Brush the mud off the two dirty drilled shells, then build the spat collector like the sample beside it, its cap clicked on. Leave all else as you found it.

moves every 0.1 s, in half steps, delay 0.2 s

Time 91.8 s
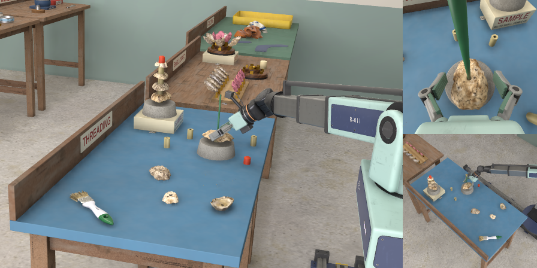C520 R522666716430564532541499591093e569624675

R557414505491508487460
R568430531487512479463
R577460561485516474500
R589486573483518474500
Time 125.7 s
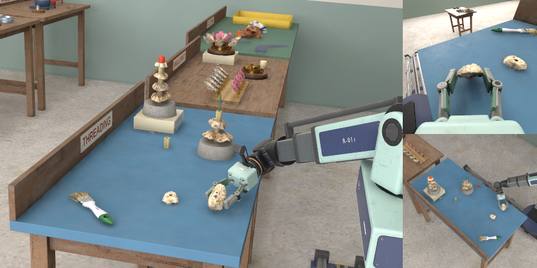C520 R521676608436539434428499569055e567644625

R506522506530500469500
R501516502523500478500
R500510500
hold
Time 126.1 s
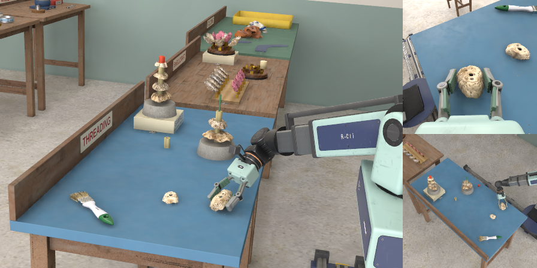C520 R523679609445561443428500569054e565635622

hold
R500502500500500500530
hold
hold
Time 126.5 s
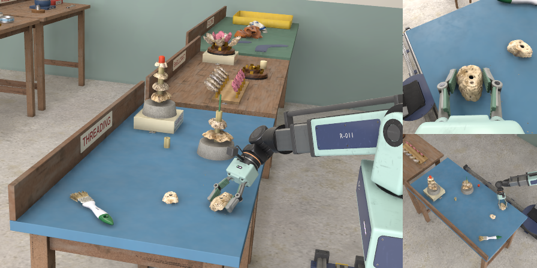C520 R523679609447564445428499569054e564634620

hold
hold
hold
hold
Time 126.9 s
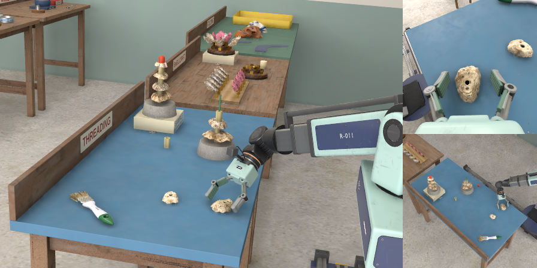C520 R523680609447564445428499569084e564634620

hold
R501500498509504490500
R499502496518506481500
R500502494525508474500
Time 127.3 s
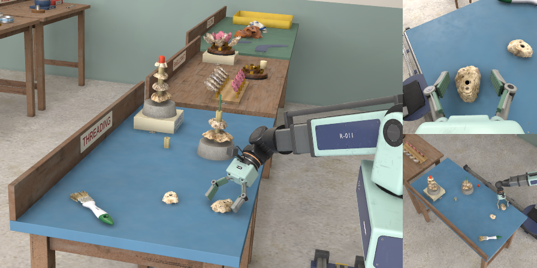C520 R523680609447564445428499569084e564634620

R500504494527508473500
R502504494527508473500
R502504494525506474500
R501502496518504481500
